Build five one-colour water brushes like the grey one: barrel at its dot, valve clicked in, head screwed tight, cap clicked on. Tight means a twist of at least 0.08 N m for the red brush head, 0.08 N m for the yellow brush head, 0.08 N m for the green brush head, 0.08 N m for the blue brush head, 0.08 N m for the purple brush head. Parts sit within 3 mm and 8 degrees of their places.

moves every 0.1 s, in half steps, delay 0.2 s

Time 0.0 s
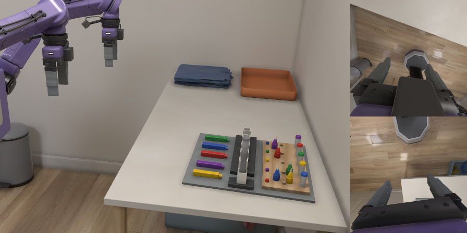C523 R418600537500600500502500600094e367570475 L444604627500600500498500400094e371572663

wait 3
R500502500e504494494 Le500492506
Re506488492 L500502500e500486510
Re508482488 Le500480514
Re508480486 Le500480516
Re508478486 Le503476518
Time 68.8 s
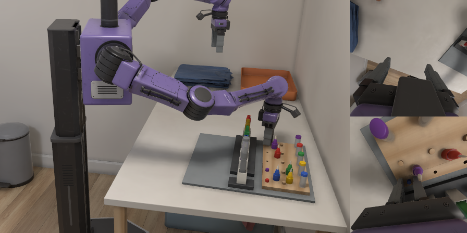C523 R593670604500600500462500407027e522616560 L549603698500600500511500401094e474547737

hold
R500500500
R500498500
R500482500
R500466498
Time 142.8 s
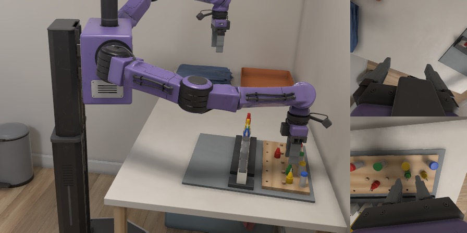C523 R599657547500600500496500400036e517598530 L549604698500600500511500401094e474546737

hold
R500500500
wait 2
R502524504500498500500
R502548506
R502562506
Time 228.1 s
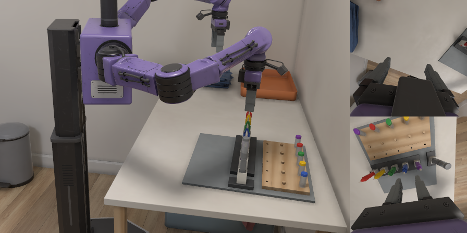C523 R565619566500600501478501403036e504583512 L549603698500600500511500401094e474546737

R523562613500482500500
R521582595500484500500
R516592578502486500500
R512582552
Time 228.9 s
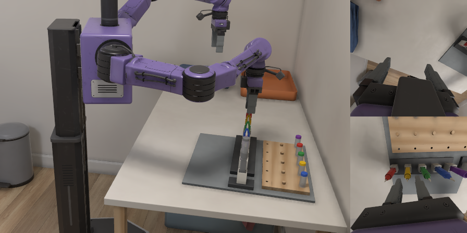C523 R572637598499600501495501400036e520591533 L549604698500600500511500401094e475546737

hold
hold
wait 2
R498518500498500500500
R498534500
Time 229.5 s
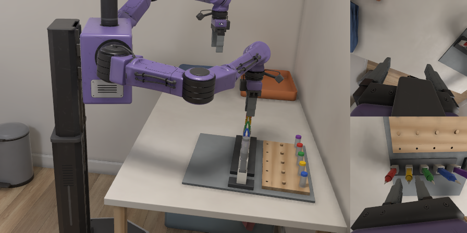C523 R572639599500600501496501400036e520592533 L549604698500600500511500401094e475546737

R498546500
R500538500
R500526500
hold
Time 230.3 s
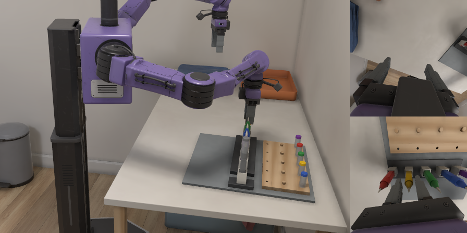C523 R572646599500600501496501400036e519596533 L549603698500600500511500401094e475546737

hold
hold
hold
R500500500500502500500
R500500500500512500500
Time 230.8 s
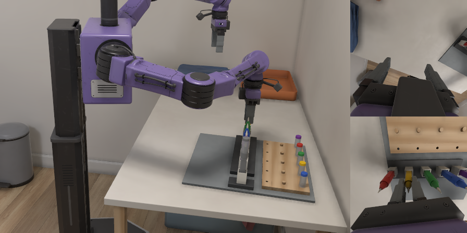C523 R572647599500600501496501400021e519596533 L549603698500600500511500401094e475546737

R500500500500522500500
R498500500500532500500
R500500500500534500500
R500500500500534500500
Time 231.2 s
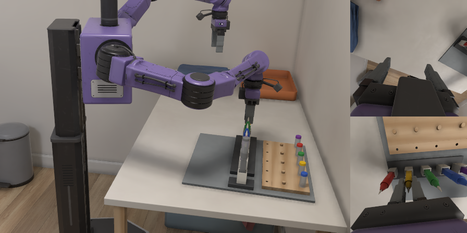C523 R572647599500600501485501401021e519597533 L549603698500600500511500401094e475546737

R500500500500534502500
R500500500500536500500
R500500500500536500500e500512502
R500500500500536500500
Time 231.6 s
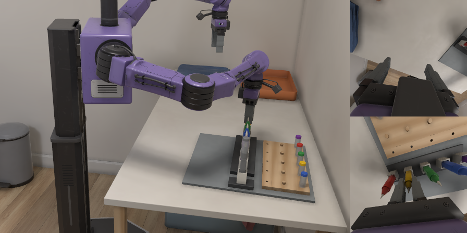C523 R572647599500600500465500406021e519597534 L549603698500600500511500401094e475546737

R498500502500536500500
R500500502500536500500
R500500502500536500500
R500500500500536500500
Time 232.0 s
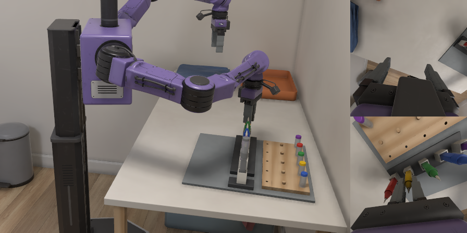C523 R572647599500600500449500414021e519599534 L549603698500600500511500401094e474546737

R500500500500536500500
R500500500500536500500
R500500502500534500500
R500500502500524500500
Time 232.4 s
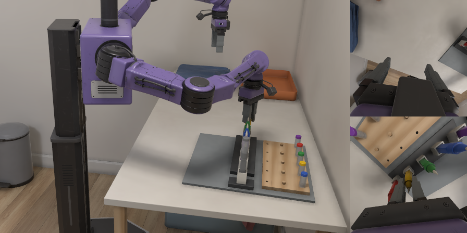C523 R572647599500600500432500427021e519600534 L549603698500600500511500401094e474546737

hold
hold
hold
R500500500502512500500
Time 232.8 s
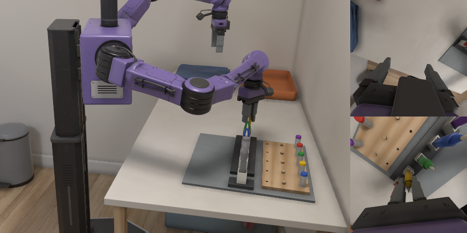C523 R572647599500600500423500436020e519601534 L549603698500600500511500401094e474546737

R500500500502522500500
R500502500500530500500
R500502500500530500500
R500500500500494500500
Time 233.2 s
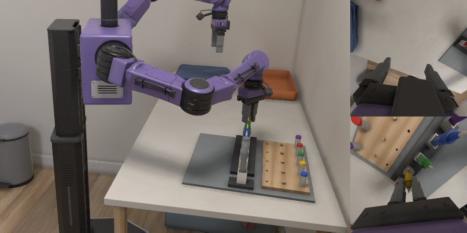C523 R572647599500600501419500442020e519601534 L549603698500600500511500401094e474546737

hold
hold
hold
hold
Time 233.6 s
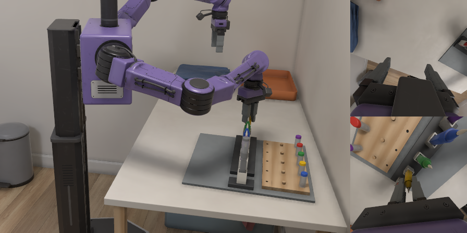C523 R572647599500600500419500442020e519601534 L549603698500600500511500401094e474546737

R500500500500500500516
hold
hold
hold
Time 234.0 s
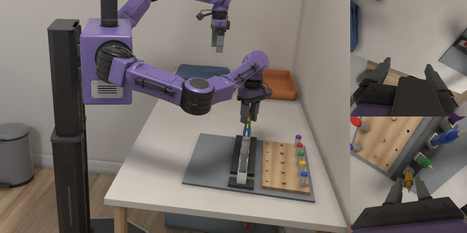C523 R572647599500600500419500442036e519601534 L549603698500600500511500401094e474546737

R500494500500496500500
R500480502500486500500
R500458504500472500500
R502426510500450498500
R505408520502430498500
R507414540502416500500
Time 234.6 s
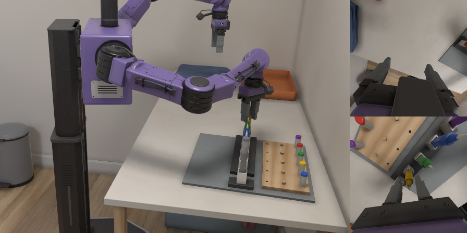C523 R572644599500600500423500436036e519599534 L549603698500600500511500401094e474546737

R510448558500412500500
R512500568500416500500
R514542564500428500500
R509558546500448500500
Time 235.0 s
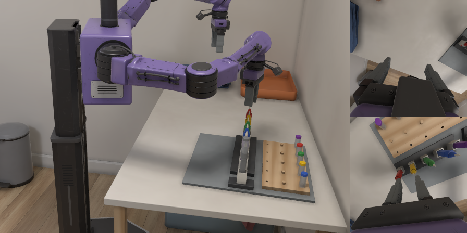C523 R573630605500600501459501409036e522589539 L549603698500600500511500401094e474546737

R507550526500468500500
R502528510
hold
hold
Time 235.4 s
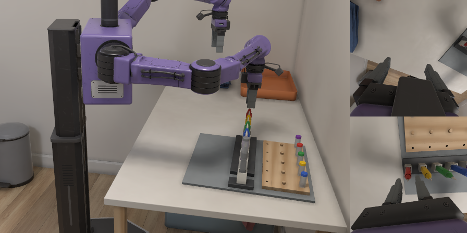C523 R575637614499600500494500400036e525590547 L549604698500600500511500401094e474546737

hold
hold
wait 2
R498518500
R498534500
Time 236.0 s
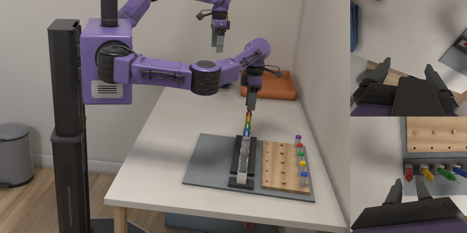C523 R575639614499600501496500400036e525591547 L549604698500600500511500401094e474546737

R498544500e498532500
R500538500
R500524500
R500512500500500498500
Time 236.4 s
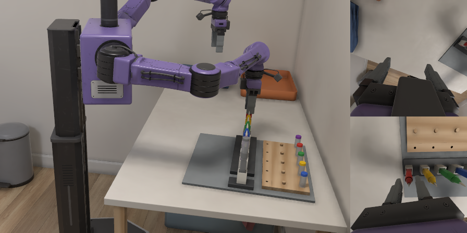C523 R575643614499600500496500400036e525593547 L549603698500600500511500401094e474546737

hold
hold
hold
R500502500500500500464
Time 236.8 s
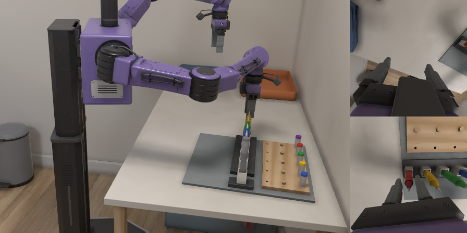C523 R575646614500600500496500400036e524596547 L549603698500600500511500401094e474546737

hold
hold
R500500500
R500500500500502500500
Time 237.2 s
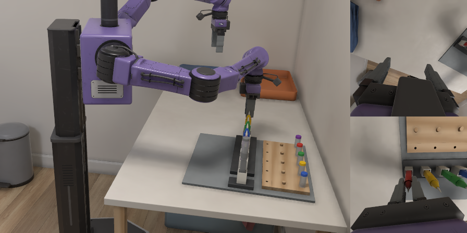C523 R575647614500600500496500400020e524596547 L549604698500600500511500401094e474546737

R500500500500512500500
R500500500500524500500
R500500500500532500500
R500500500500534500500
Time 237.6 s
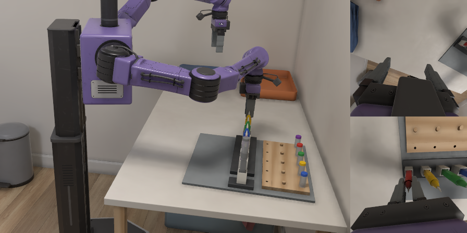C523 R575647614500600500492500400020e524596547 L549604698500600500511500401094e474546737

R500500500500534500500
R500500500500534500500
R500500500500536500500
R500500500500534500500
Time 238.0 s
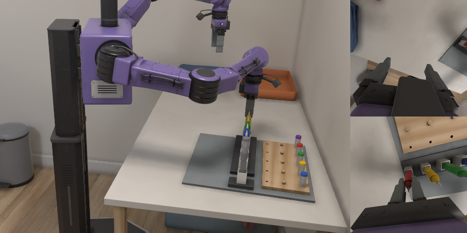C523 R575647614500600500473501404020e524597547 L549603698500600500511500401094e474546737

R500500500500490500500
hold
hold
hold
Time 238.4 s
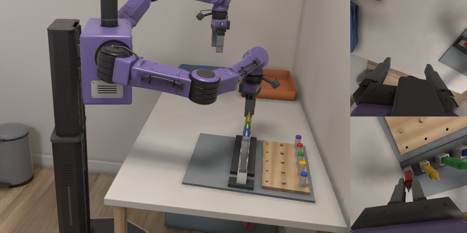C523 R575647614500600500465500406021e524598547 L549603698500600500511500401094e474546737

hold
R500500500500500500516
hold
hold
